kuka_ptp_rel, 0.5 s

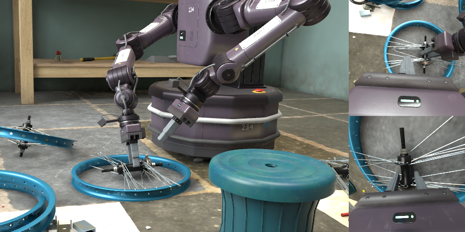R joints 63 -18 -98 47 -55 -7 -24, 412 237 46, -4 35 -94, -11 -93 -34, 40. L joints 61 106 -109 134 -5 -25 -94, 363 345 152, 61 -8 -79, -6 -100 5, 0. Torso joints 25. Camera 858 1514 456, -41 -90 -18, -91 41 4

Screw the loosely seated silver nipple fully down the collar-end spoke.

R: PTP_REL {A1 5.03, A2 8.99, A3 6.15, A4 15.51, A5 -7.18, A6 -3.19, A7 8.10}
